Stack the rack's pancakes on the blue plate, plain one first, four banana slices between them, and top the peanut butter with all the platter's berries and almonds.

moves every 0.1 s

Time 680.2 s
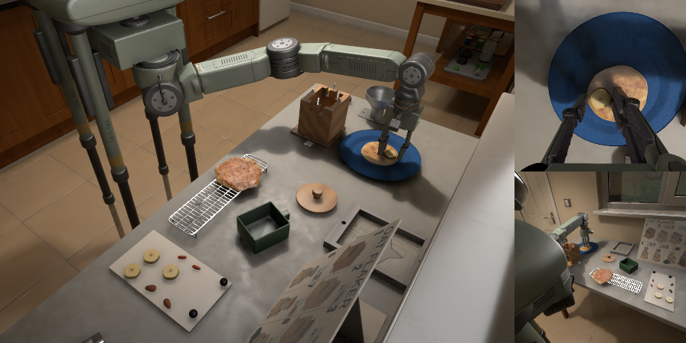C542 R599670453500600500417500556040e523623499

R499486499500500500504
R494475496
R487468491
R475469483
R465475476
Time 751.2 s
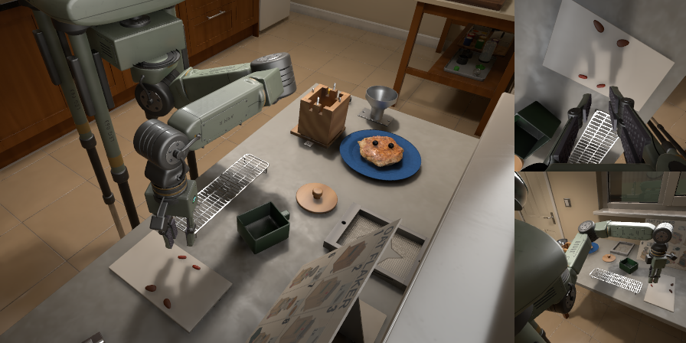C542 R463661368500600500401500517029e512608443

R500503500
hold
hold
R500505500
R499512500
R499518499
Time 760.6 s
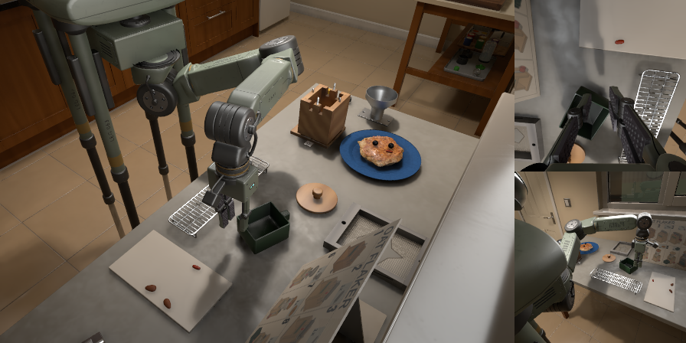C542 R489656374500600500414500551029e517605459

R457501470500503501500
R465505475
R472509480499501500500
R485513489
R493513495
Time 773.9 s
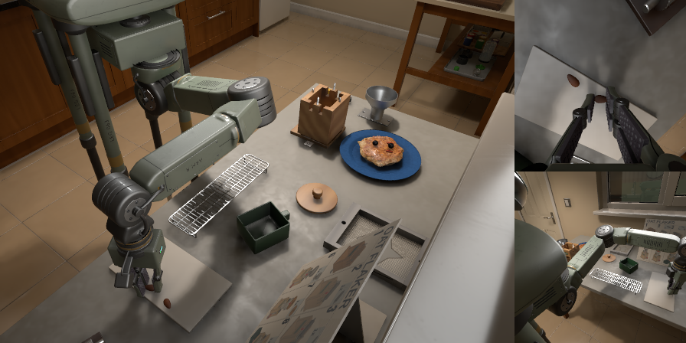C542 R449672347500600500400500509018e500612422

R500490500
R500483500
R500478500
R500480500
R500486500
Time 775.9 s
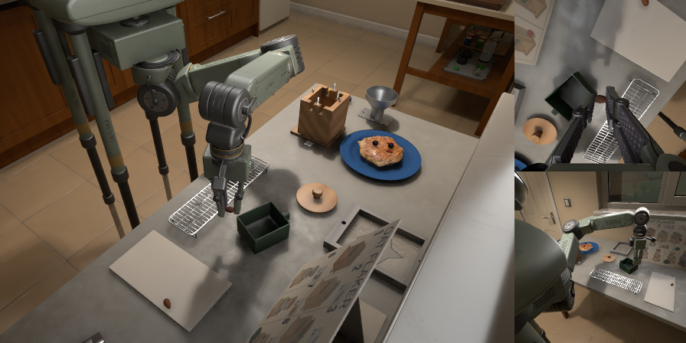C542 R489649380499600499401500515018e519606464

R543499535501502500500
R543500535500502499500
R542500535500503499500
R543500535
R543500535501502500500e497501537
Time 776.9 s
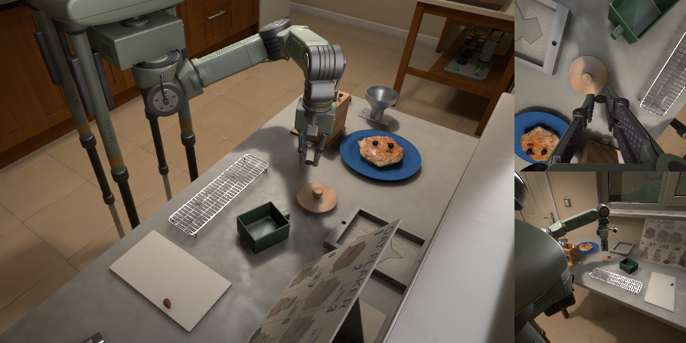C542 R537649421499600499403499524018e518612505

R542501535500502499500e490492522
R542501535500502499500
R543501535501502500500
R543502535501502500500
R542503534500502499500
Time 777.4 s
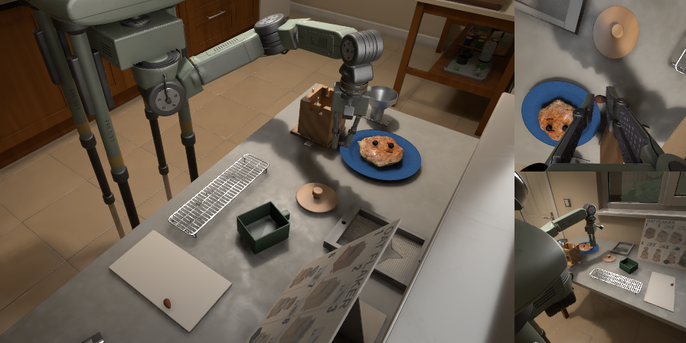C542 R561650440499600500404499528018e515612514

R543505535500502499500
R541507534501502499500
R541509533501502499500e498495500
R540513532500502499500e500496498
R538517531500502499500
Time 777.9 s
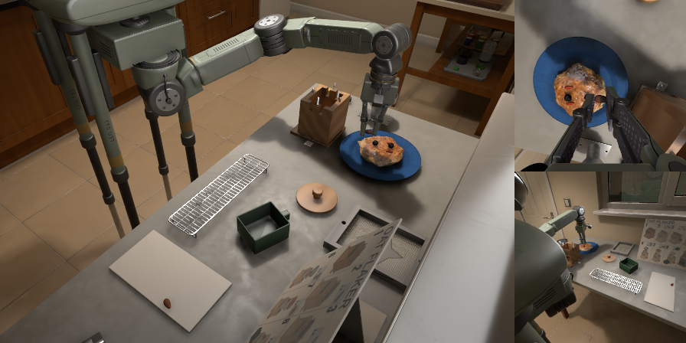C542 R583655459499600500405499532018e515613515

R528523522
R517525512
R508521504
R503515501500500499512
R500508500
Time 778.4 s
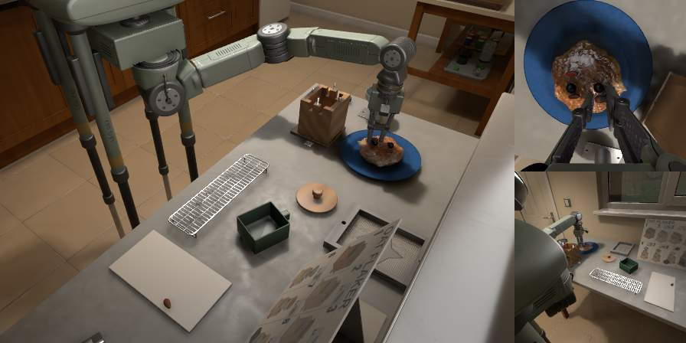C542 R590665464500600500405500532023e516619515

hold
hold
hold
hold
R500493499
R499486498500501500503
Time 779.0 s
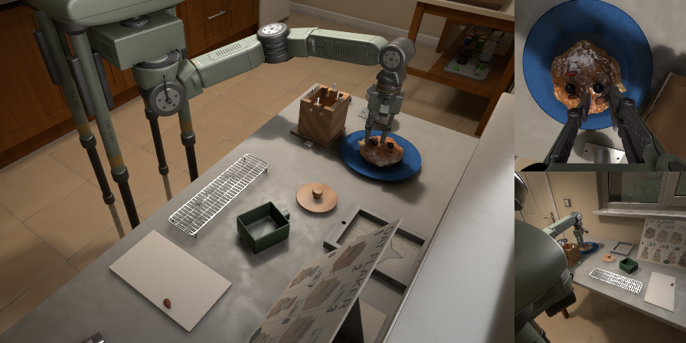C542 R590664464500600500405500532030e516619515

R492478492
R483474484500501500500
R472481474500503500500
R464493467500505500500
R461499462500506500500
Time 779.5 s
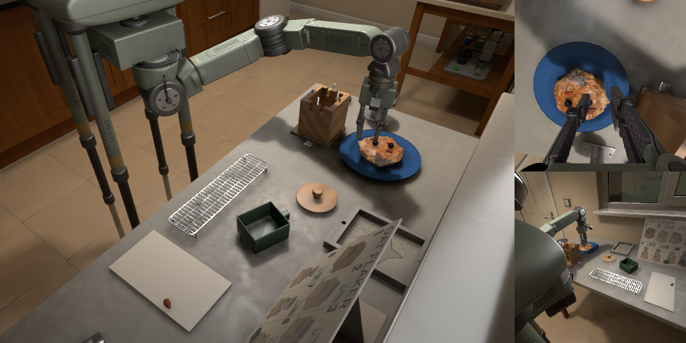C542 R578655453501600500407501537033e515613515

R461500462500506501500
R461500462500506501500
R460500462500506501500
R460500463500506501500
R460500461500506501500
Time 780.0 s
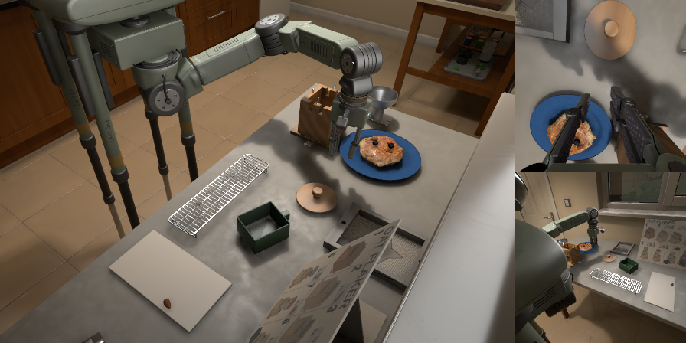C542 R557655433500600501412500547033e516611511

R461500461499506501500
R461500462499506500500
R460500463500506500500
R460501463500506501500
R461501463499506501500
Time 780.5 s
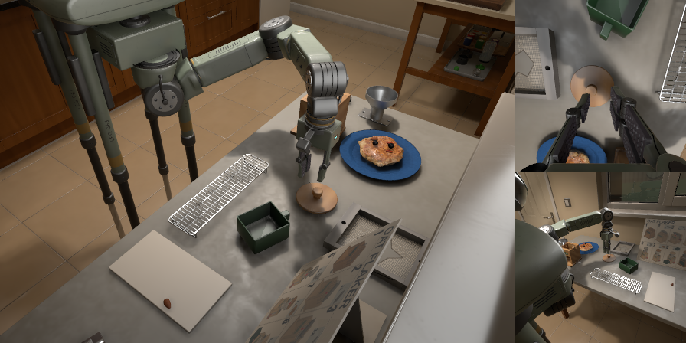C542 R535655412500600501418500557033e519609499

R461500462499506500500
R460500462500506500500
R460500462500506501500
R461500463500506501500
R461500463499505500500
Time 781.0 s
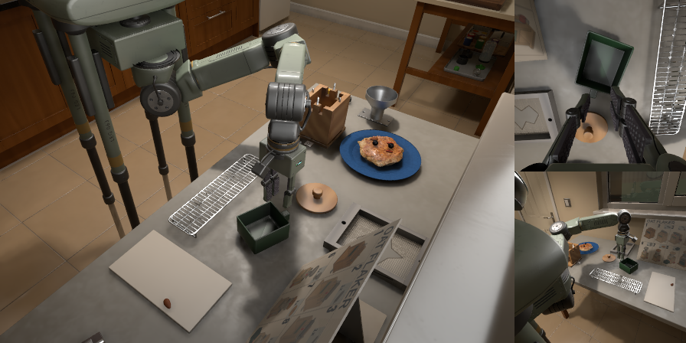C542 R514655391500600501425499566033e520606480

R460500462499506500500
R460500461500506500500
R462500463500505500500
R460500463499506501500
R460500462499506501500
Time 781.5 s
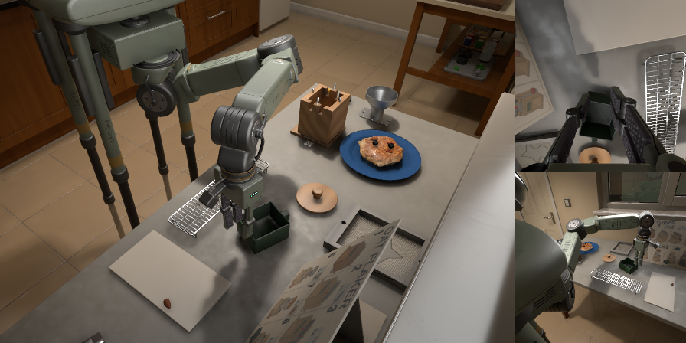C542 R492655370500600500432500574033e516605457

R461501463500506500500
R460501462499506500500
R461500463499506500500
R462500463499506500500
R462501464499505500500
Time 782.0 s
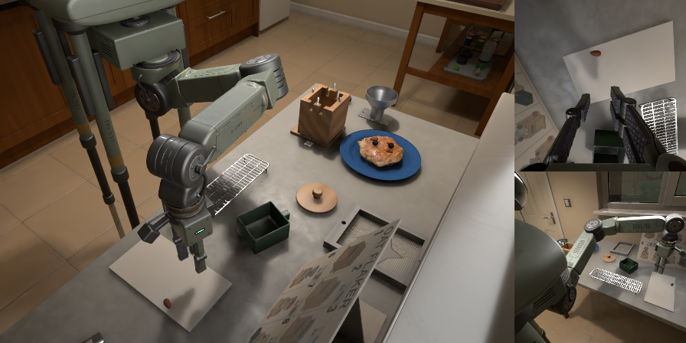C542 R471655350500600500441500581033e505605432

R468505470500504500500
R475509476499503500500
R487512486499502500500
R494512494
R499508498
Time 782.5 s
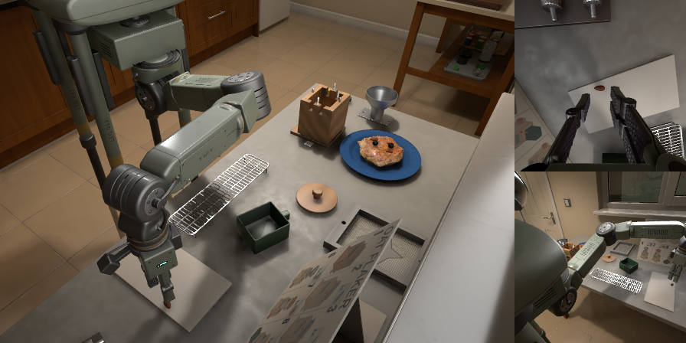C542 R459660339500600500445500584033e497608420

hold
hold
hold
R500506500
R500512500
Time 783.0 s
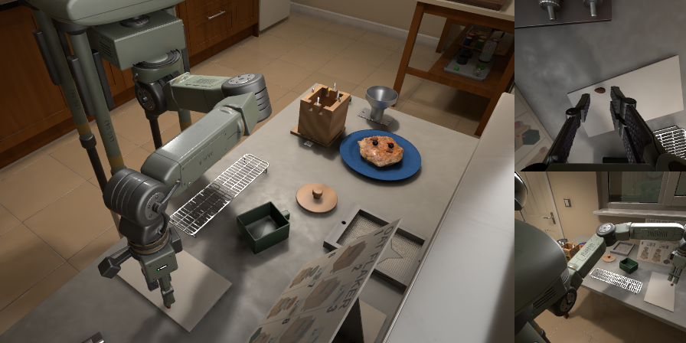C542 R459663339500600500445500584033e497609420

R500518500
R500521499500501500500
R500519499
R500514500
R500507500
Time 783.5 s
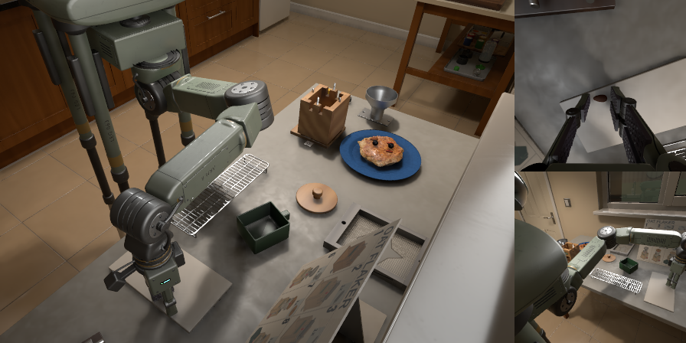C542 R459672339500600500446500584033e499613420

R500502500
hold
R500500500500500500482
hold
hold
hold
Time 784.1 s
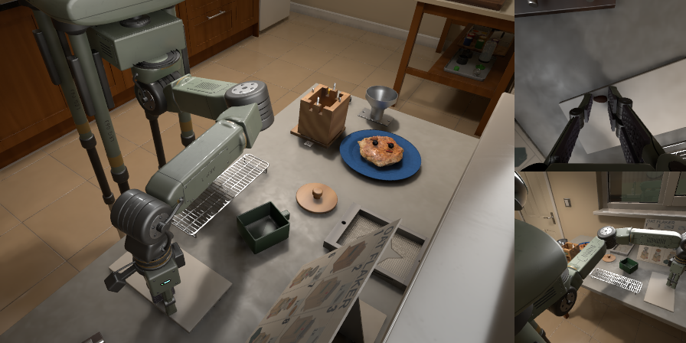C542 R459672339500600500446500584022e499614420

hold
hold
R500499500500500500494
R500495500
R500490500
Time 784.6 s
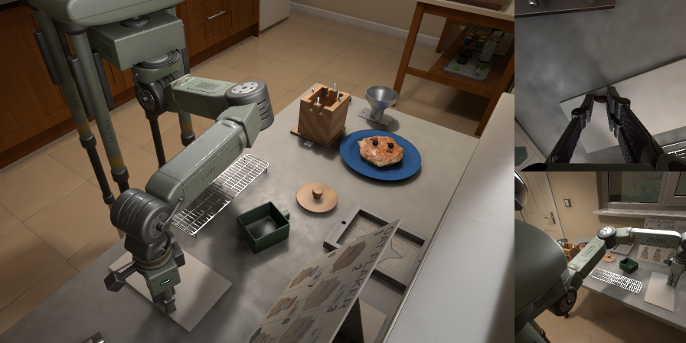C542 R459672339500600500446500584021e499613420

R500483500
R500477500
R500481501
R500487500
R500494500
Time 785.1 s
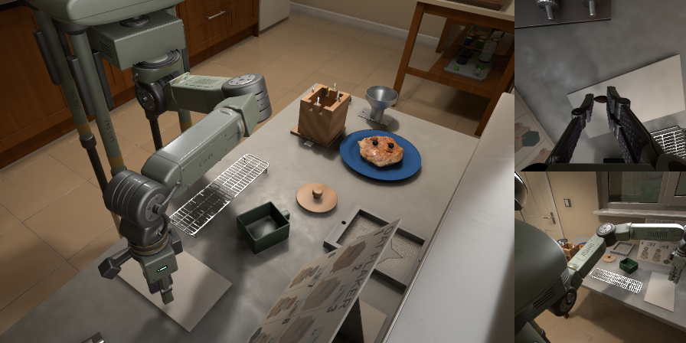C542 R459663339500600500446500584021e497609420

hold
R500500500
hold
R501500500
R504498504500499500500
R510494509500498500500
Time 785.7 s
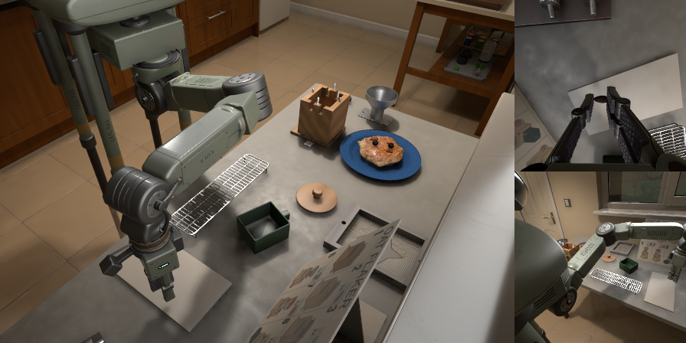C542 R460661339500600500445500584021e498609421

R520488518500497500500
R528485525500495500500
R535484531500494500500
R538484534501494500500
R541486536501494500500
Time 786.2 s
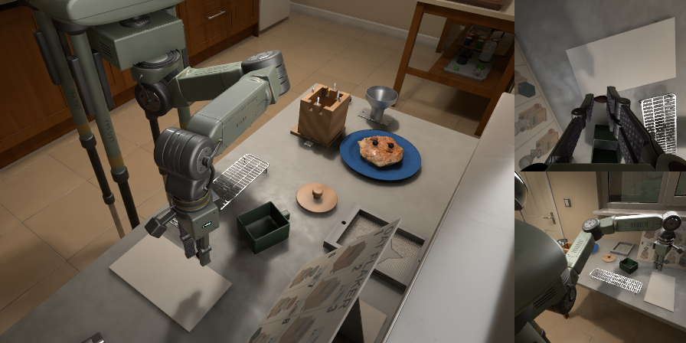C542 R478653355500600499437500578021e508604437

R540489537501494500500
R541492537501494500500
R541493536500494500500
R540495536500494500500
R542497538501494500500
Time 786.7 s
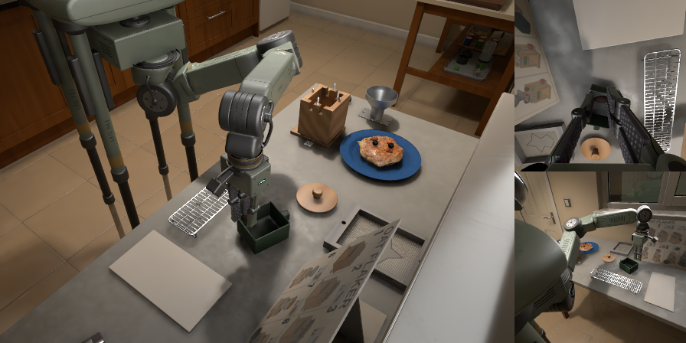C542 R500649376500600499429501570021e517603461

R541499537501494500500
R541500537501494500500
R541500537500493500500
R541500536500493500500
R541501537501494500500
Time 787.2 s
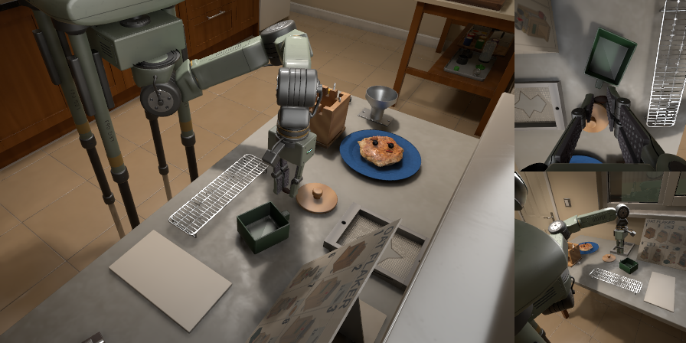C542 R522649396499600499421500561021e520605483

R540500536501494500500
R541500536500494499500
R542500538500494499500e496502529
R541501537501494500500e495501525
R541501536501494500500
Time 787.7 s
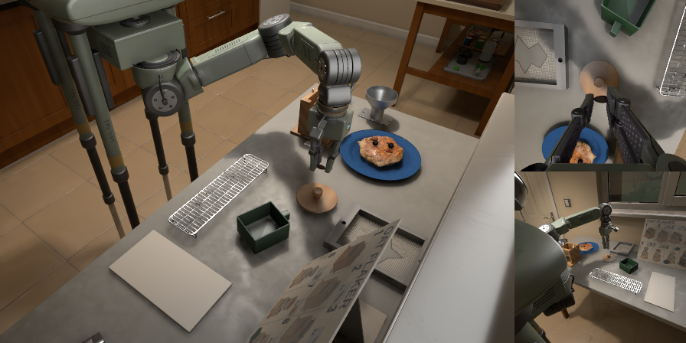C542 R545649417499600500414499552021e518607499

R541501537500494500500
R540501537500494499500
R542503537501493499500
R541505536501493500500
R541507536500494500500
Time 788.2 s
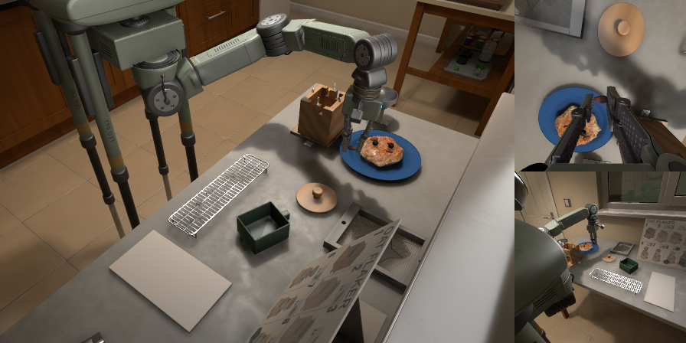C542 R565650435499600500409499542021e517610508

R540508536500494499500
R538513535500494499500
R536518532500495499500
R528524525501496499500
R517525514
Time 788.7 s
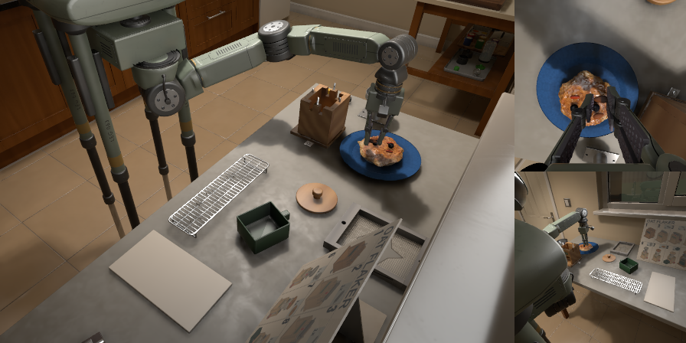C542 R585660454499600500405499532021e517616511

R508522506
R502515501500500499510
R500507499500500500509
R499502500500500500500
hold
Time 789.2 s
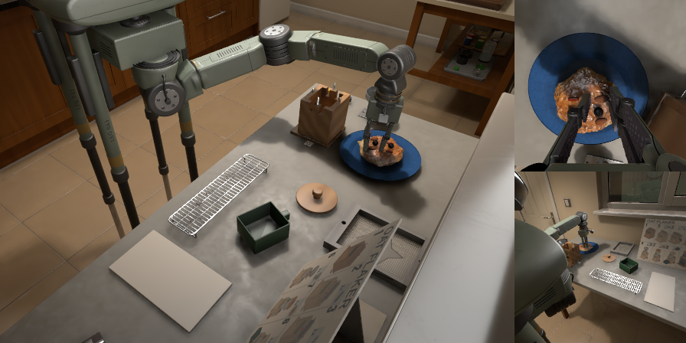C542 R586665454500600500405500532030e518619512

R500500500
hold
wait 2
R500494500
R500486500500500500540
R499472500500500500540
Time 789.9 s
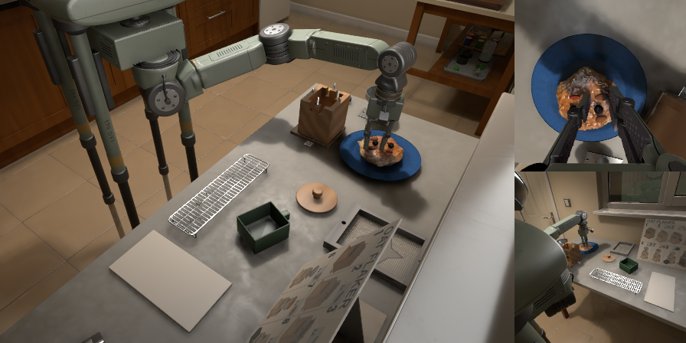C542 R586663454500600500405500532030e518618511

R498460500500500500540
R497451501500500500540
R494449503500500500540
R486451506500500500540
R478460510500500500540
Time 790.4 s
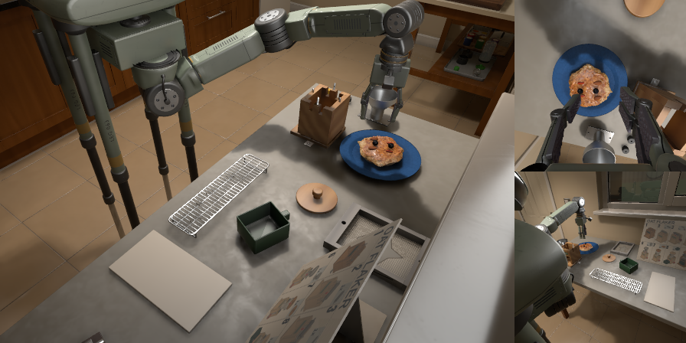C542 R583638456500600500405500532068e515606508

R472482513500500500540
R471505514500500500540
R479513510500500501534
R490509505
R497504501
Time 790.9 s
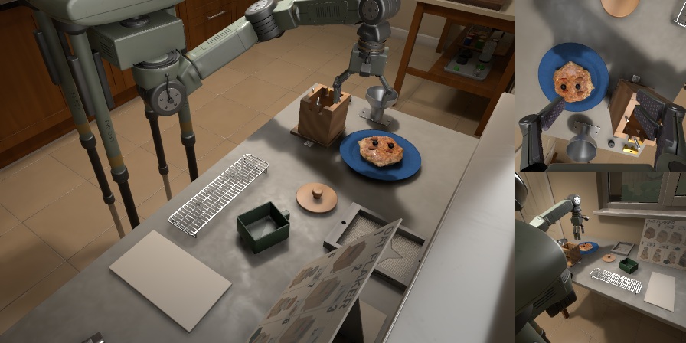C542 R571636461500600500405500532112e509604520

hold
hold
hold
hold
hold
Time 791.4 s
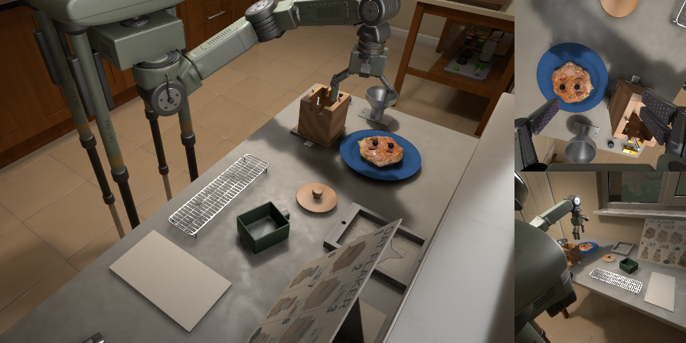C542 R571636461500600500405500532120e509604520

hold
hold
hold
hold
hold
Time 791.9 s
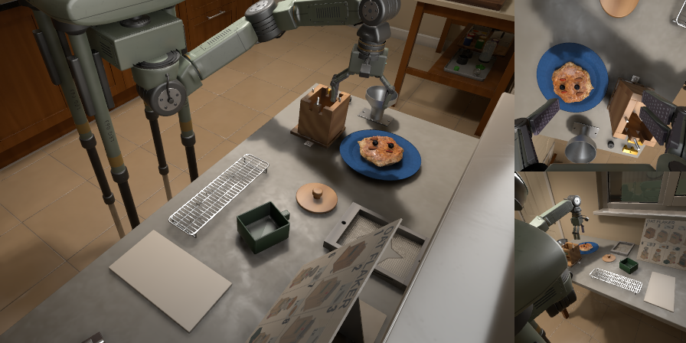C542 R571636461500600500405500532120e509604520

done
